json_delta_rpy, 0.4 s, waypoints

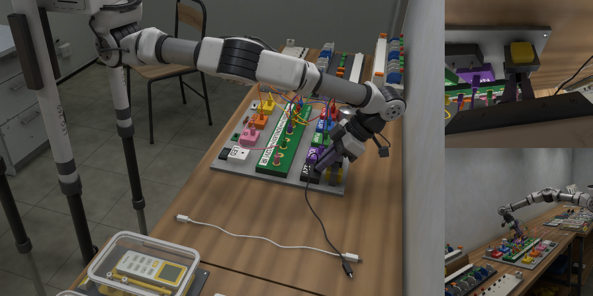R 780 -4 50, -57 -15 -80, 23 -97 1, 11. Base. Camera 799 -909 677, -25 80 -55, 95 30 0

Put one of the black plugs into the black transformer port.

{"arm": {"position": {"x": 0.9, "y": 0.3, "z": 1.0}, "rotation": {"roll": 0.0, "pitch": -0.1, "yaw": 0.0}, "grip": 0.20}, "base": {"forward": -0.1, "left": 0.0, "turn_left": 0.0}}
